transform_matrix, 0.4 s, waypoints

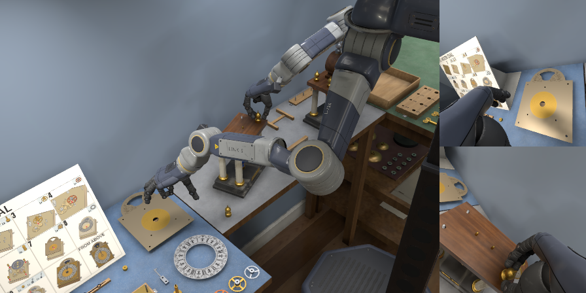R 440 115 1038, 0 0 -100, 97 23 0, 19, tips 15 28 125, 23 61 126, 6 63 125, -10 43 56, -22 42 51. L 468 507 992, 0 0 -100, -87 -49 0, 96, tips 13 16 122, 22 -115 120, 4 -116 123, -14 -114 119, -21 -38 54. Base. Camera -210 1108 1889, 49 -60 -63, -80 -59 -7
right matrix: -0.227 0.974 -0.004 0.440 0.974 0.227 -0.004 0.115 -0.003 -0.005 -1.000 1.038; gripper: 0.019; thumb: 0.015 0.028 0.125; index: 0.023 0.061 0.126; middle: 0.006 0.063 0.125; ring: -0.010 0.043 0.056; little: -0.022 0.042 0.051
left matrix: 0.491 -0.871 -0.003 0.468 -0.871 -0.491 0.003 0.507 -0.004 0.001 -1.000 0.992; gripper: 0.096; thumb: 0.013 0.016 0.122; index: 0.022 -0.115 0.120; middle: 0.004 -0.116 0.123; ring: -0.014 -0.114 0.119; little: -0.021 -0.038 0.054
base: 0.000 0.000 0.000

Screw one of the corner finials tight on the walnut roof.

right matrix: -0.833 0.554 -0.004 0.441 0.554 0.833 -0.004 0.114 0.001 -0.005 -1.000 1.038; gripper: 0.022; thumb: 0.015 0.029 0.125; index: 0.023 0.065 0.126; middle: 0.006 0.064 0.125; ring: -0.010 0.039 0.063; little: -0.021 0.040 0.058
left matrix: 0.491 -0.871 -0.003 0.468 -0.871 -0.491 0.004 0.507 -0.005 0.001 -1.000 0.992; index: 0.022 -0.117 0.119; middle: 0.004 -0.117 0.124; ring: -0.014 -0.115 0.119; little: -0.021 -0.037 0.055
